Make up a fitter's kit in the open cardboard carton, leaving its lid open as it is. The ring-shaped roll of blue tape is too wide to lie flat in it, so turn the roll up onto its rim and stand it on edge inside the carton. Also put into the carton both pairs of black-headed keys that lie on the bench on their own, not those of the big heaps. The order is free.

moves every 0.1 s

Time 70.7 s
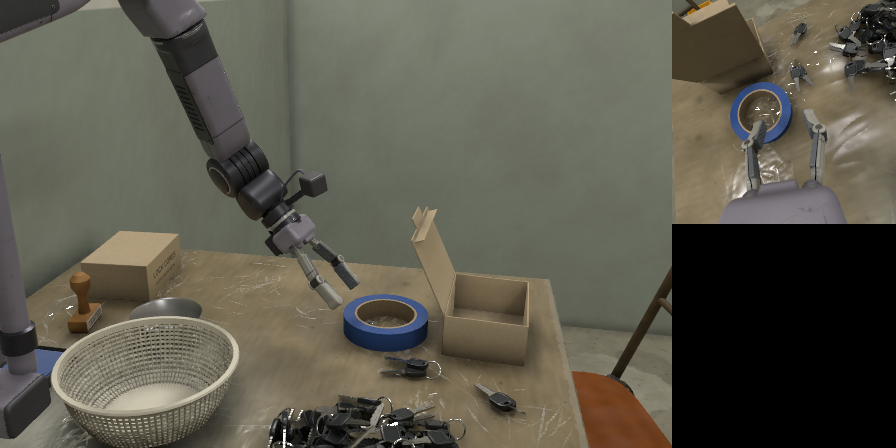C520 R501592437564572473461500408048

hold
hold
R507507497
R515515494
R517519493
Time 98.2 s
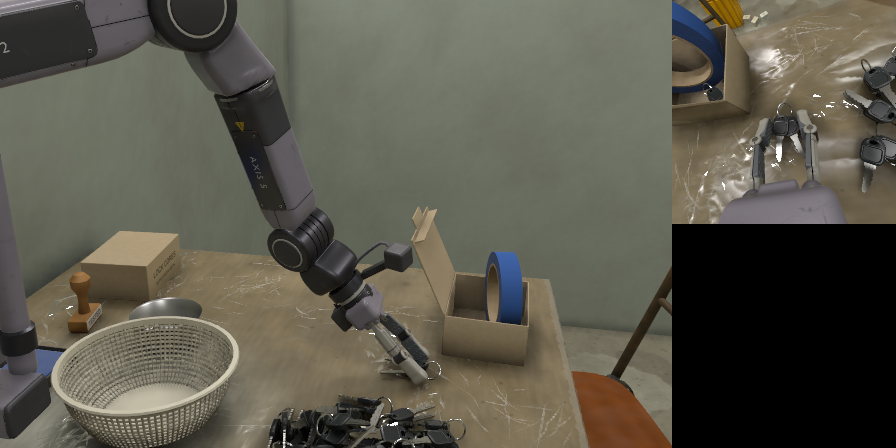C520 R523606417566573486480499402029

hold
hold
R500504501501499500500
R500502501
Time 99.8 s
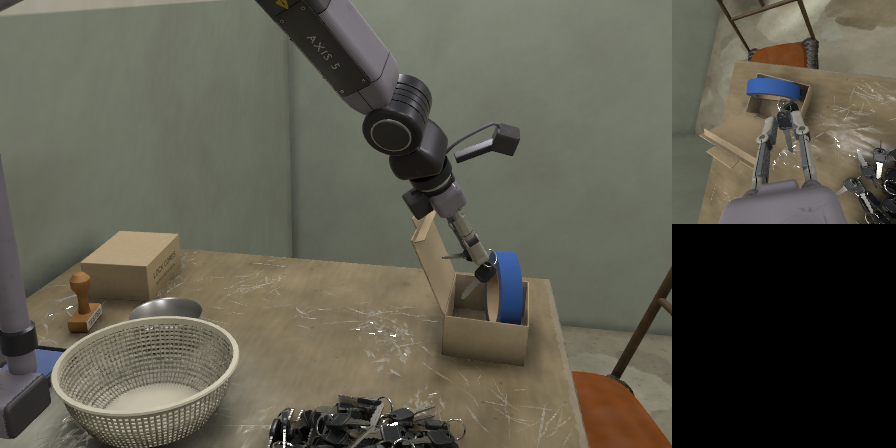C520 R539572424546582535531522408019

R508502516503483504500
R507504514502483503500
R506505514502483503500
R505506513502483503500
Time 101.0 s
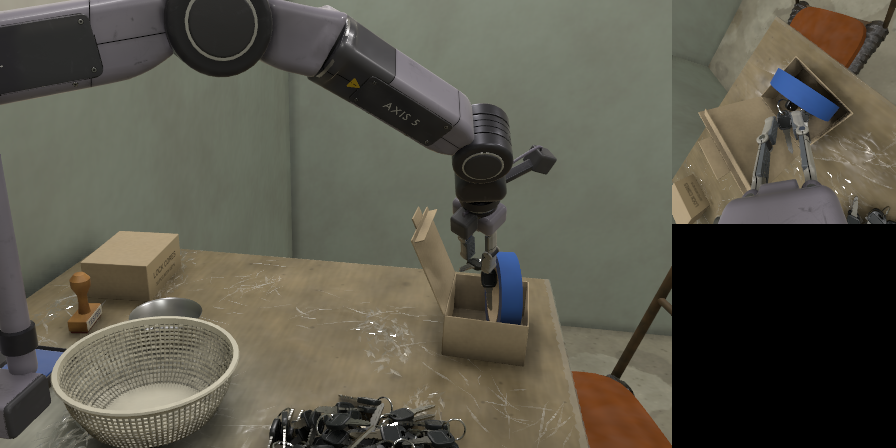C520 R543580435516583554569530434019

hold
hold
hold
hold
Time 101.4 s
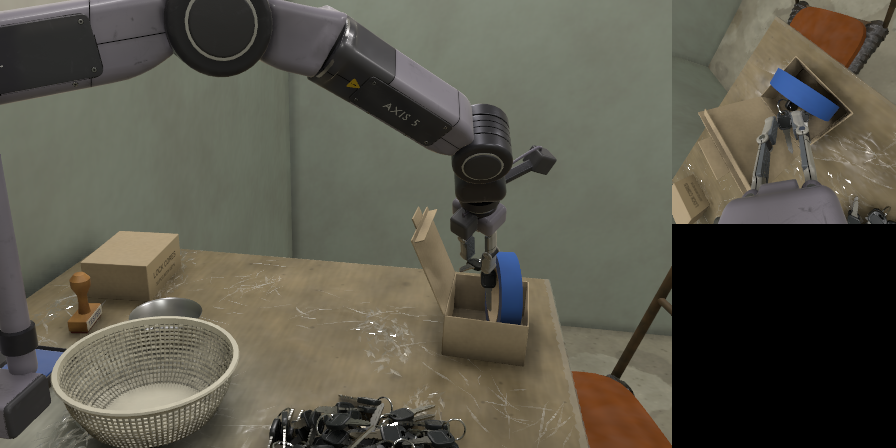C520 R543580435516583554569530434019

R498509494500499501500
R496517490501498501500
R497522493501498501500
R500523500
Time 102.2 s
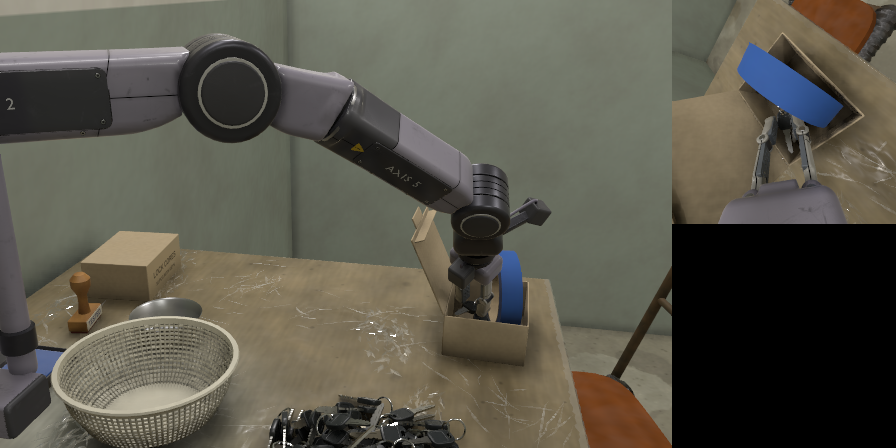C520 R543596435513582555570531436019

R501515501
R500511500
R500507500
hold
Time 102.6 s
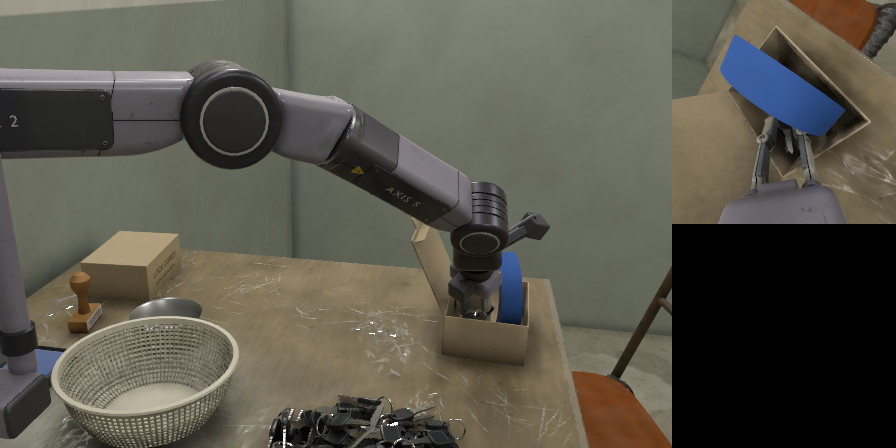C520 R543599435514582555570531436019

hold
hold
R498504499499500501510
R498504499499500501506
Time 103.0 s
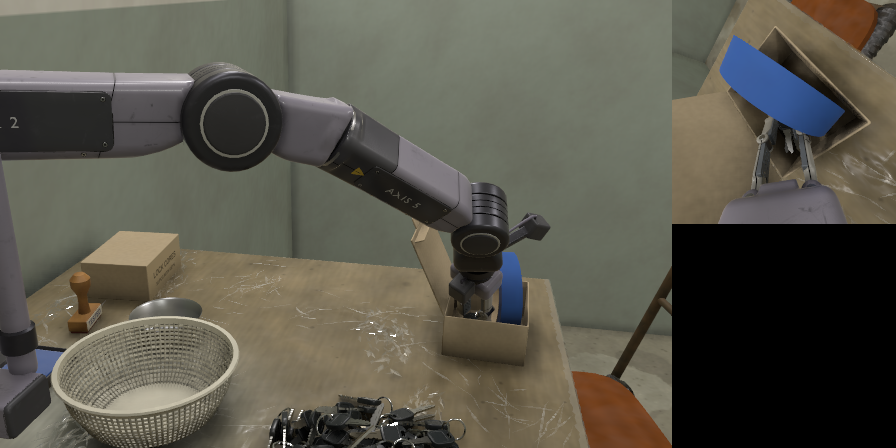C520 R543600435514582555570531436019

hold
hold
R499495500
R500483500
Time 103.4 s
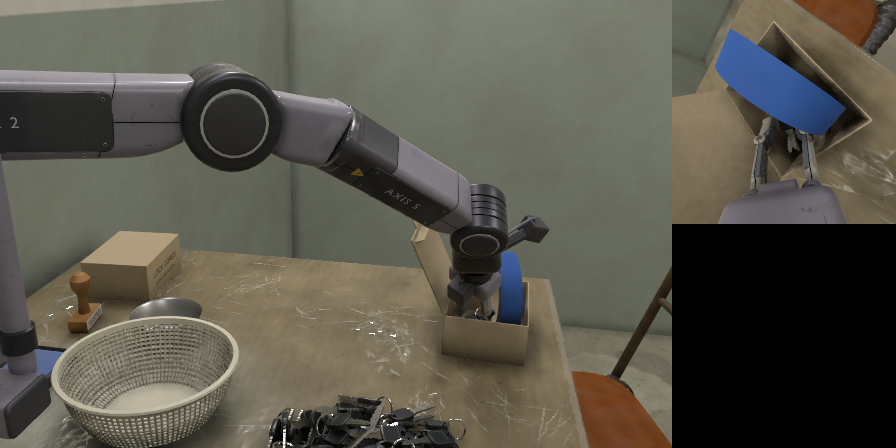C520 R543600435513583555570531436025

R501470501
R500462500
R499460500
R500462500
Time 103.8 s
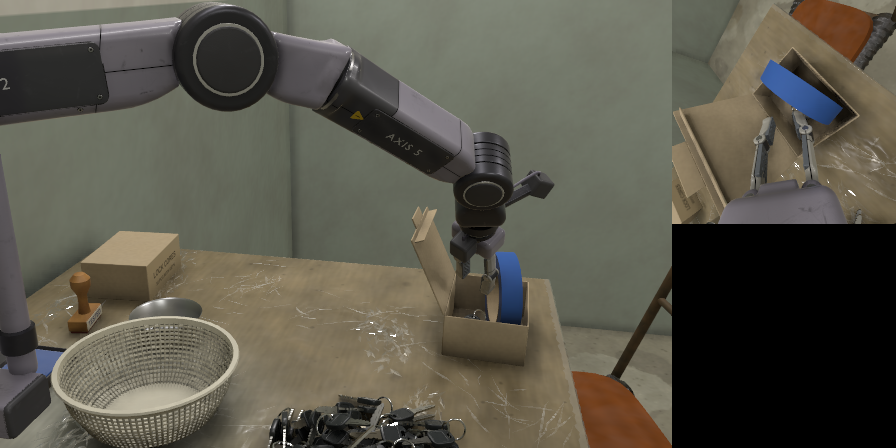C520 R543585435514583555570531436025

R500466500
R499471500
R499480500
R500490500
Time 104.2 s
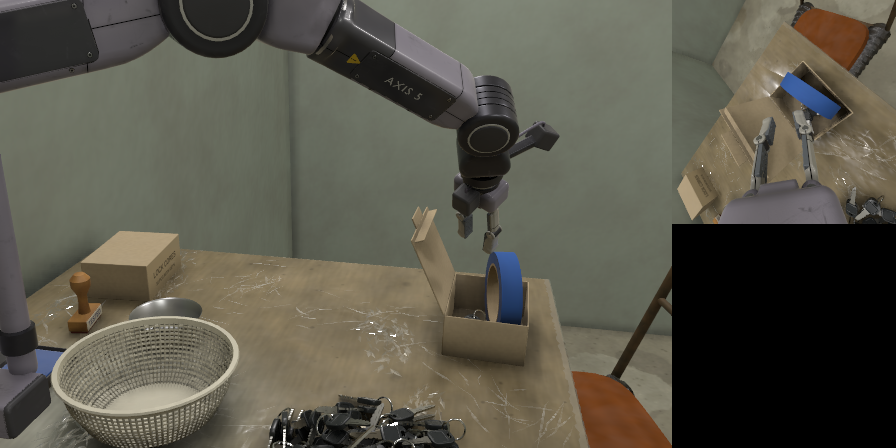C520 R543572435514583555570531436025

hold
hold
hold
hold
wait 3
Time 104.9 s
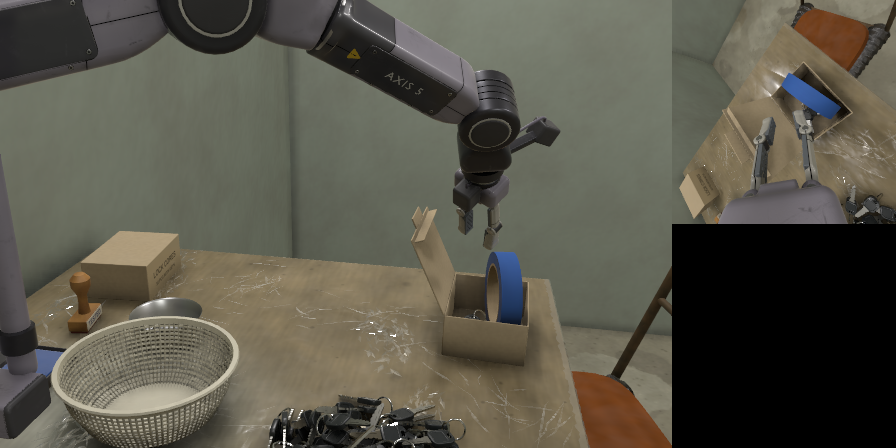C520 R543572435513583555570531436025

hold
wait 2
R499488496500500500535
R498476492
R498474491
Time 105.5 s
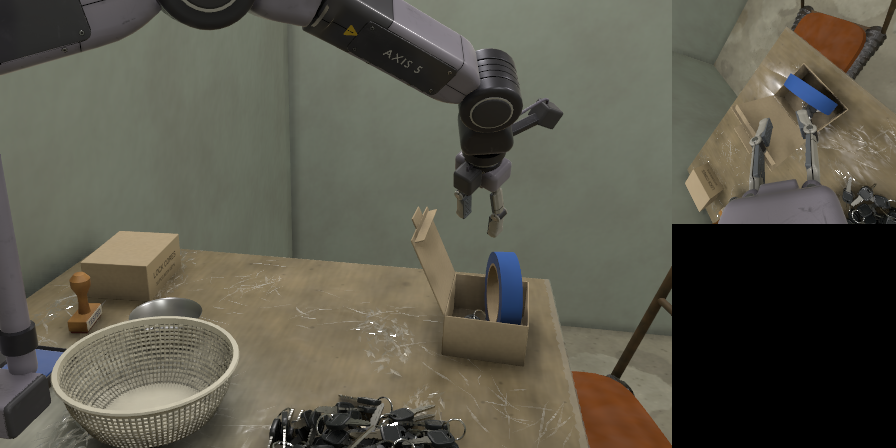C520 R542565433514582555570531436037

R498477492
R498480493
R499484495
R499491497
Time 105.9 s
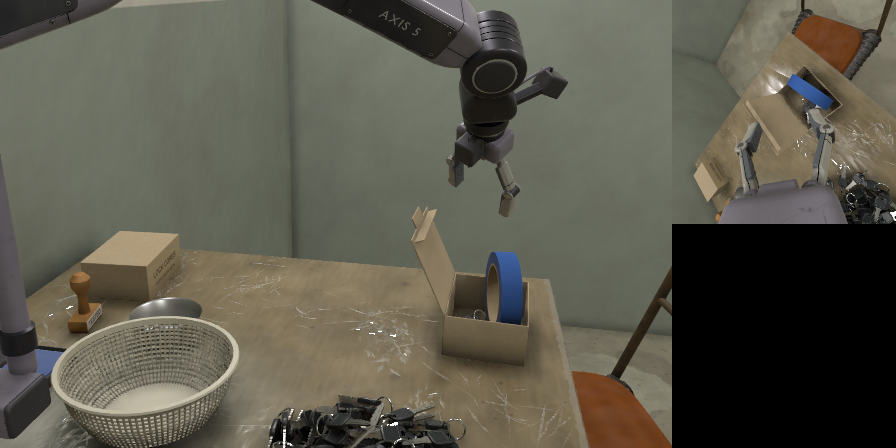C520 R542557431514583555570531436060

hold
hold
hold
hold
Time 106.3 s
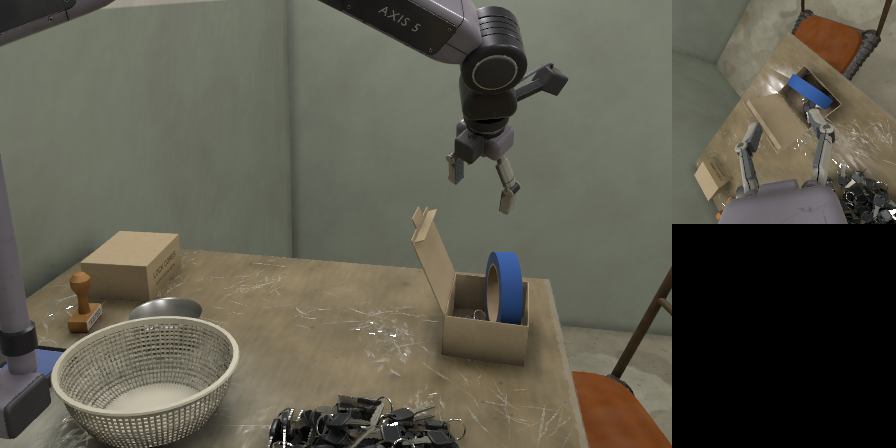C520 R542557430513583555570531436060

hold
hold
hold
hold
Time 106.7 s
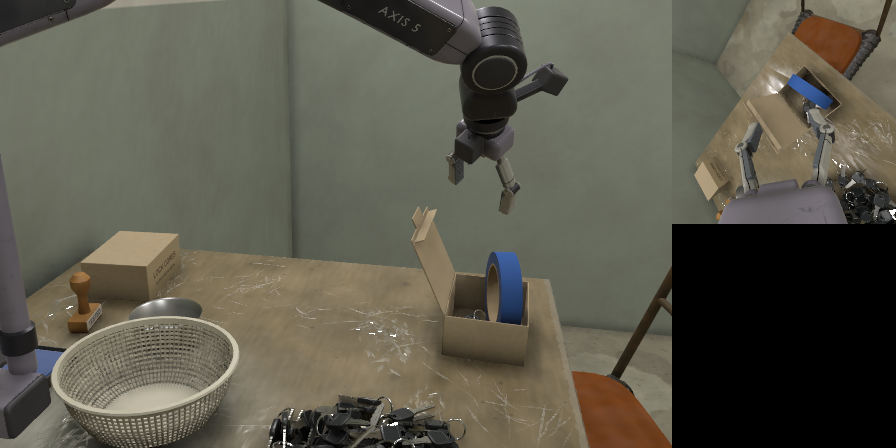C520 R542557430513583555570531436060

done
